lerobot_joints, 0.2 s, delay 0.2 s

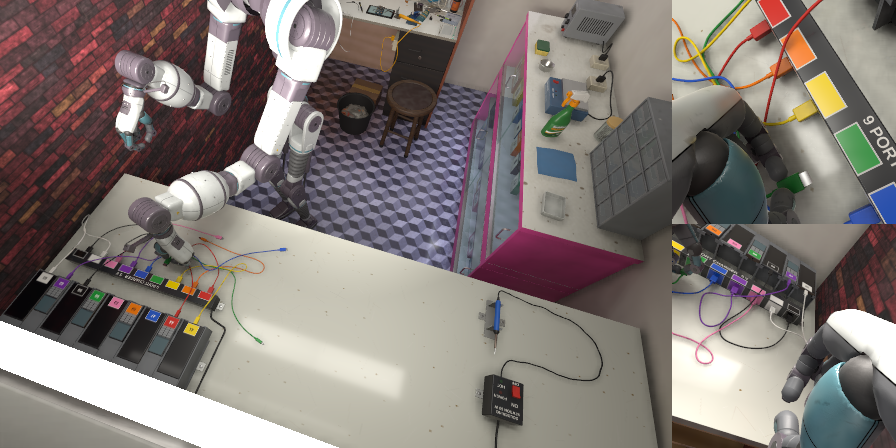R joints 25 5 -17 128 11 -107 5, 547 -53 200, 0 -1 -100, 94 34 0, 2, tips 24 42 133, 27 75 135, 9 54 93. L joints 36 0 10 87 -10 -115 110, 710 292 33, 32 -44 -84, 44 -71 54, 2, tips 24 -40 134, 27 -70 135, 8 -56 79. Torso joints 568. Base. Camera 647 985 1102, -37 -34 -86, -73 68 5
{"right_j1.pos": 25.3, "right_j2.pos": 4.8, "right_j3.pos": -17.3, "right_j4.pos": 128.4, "right_j5.pos": 11.0, "right_j6.pos": -107.0, "right_j7.pos": 5.2, "right_grip.pos": 2, "right_thumb_x.pos": 24.2, "right_thumb_y.pos": 41.8, "right_thumb_z.pos": 133.0, "right_index_x.pos": 26.9, "right_index_y.pos": 74.6, "right_index_z.pos": 135.5, "right_middle_x.pos": 8.5, "right_middle_y.pos": 54.2, "right_middle_z.pos": 92.6, "left_j1.pos": 35.6, "left_j2.pos": 0.2, "left_j3.pos": 10.0, "left_j4.pos": 86.7, "left_j5.pos": -10.0, "left_j6.pos": -114.8, "left_j7.pos": 109.8, "left_grip.pos": 1, "left_thumb_x.pos": 24.4, "left_thumb_y.pos": -40.5, "left_thumb_z.pos": 134.0, "left_index_x.pos": 27.3, "left_index_y.pos": -69.7, "left_index_z.pos": 134.9, "left_middle_x.pos": 8.4, "left_middle_y.pos": -55.6, "left_middle_z.pos": 79.0, "t1.pos": 568.1, "forward.pos": 0.0, "left.pos": 0.0, "turn_left.pos": 0.0}

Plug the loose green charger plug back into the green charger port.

{"right_j1.pos": 25.1, "right_j2.pos": 4.9, "right_j3.pos": -17.3, "right_j4.pos": 128.3, "right_j5.pos": 11.0, "right_j6.pos": -106.9, "right_j7.pos": 5.2, "right_grip.pos": 1, "right_thumb_x.pos": 23.9, "right_thumb_y.pos": 41.1, "right_thumb_z.pos": 132.9, "right_index_x.pos": 26.7, "right_index_y.pos": 74.1, "right_index_z.pos": 134.8, "right_middle_x.pos": 7.8, "right_middle_y.pos": 54.2, "right_middle_z.pos": 92.9, "left_j1.pos": 36.6, "left_j2.pos": -0.8, "left_j3.pos": 4.5, "left_j4.pos": 81.7, "left_j5.pos": -22.3, "left_j6.pos": -114.9, "left_j7.pos": 110.5, "left_grip.pos": 0, "left_thumb_x.pos": 24.4, "left_thumb_y.pos": -47.5, "left_thumb_z.pos": 130.0, "left_index_x.pos": 28.2, "left_index_y.pos": -64.8, "left_index_z.pos": 133.0, "left_middle_x.pos": 8.4, "left_middle_y.pos": -55.6, "left_middle_z.pos": 78.0, "t1.pos": 568.6, "forward.pos": 0.0, "left.pos": -0.1, "turn_left.pos": 0.0}
